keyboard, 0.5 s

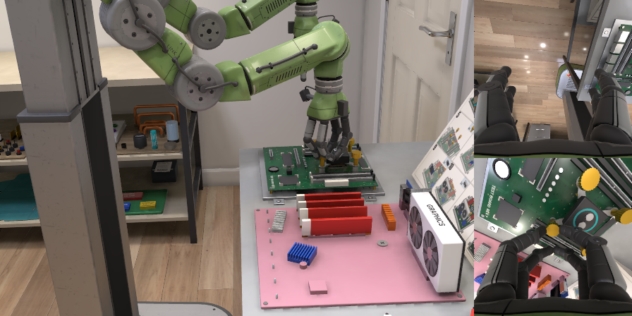R 186 520 1173, 1 100 -2, 81 1 58, 17, tips 18 -16 147, 18 17 146, -18 7 143, -18 -7 143. L 174 420 1534, 0 100 0, 6 0 -100, 126, tips 18 74 147, 18 -74 147, -18 -74 147, -18 74 147. Base. Camera 588, -2 41 91, 100 4 0

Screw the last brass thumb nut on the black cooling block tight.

R> a12 s3 i1 e37 l1 x14 thumb 0 -2 1 index 0 3 2 middle 0 4 2 ring 0 -5 1
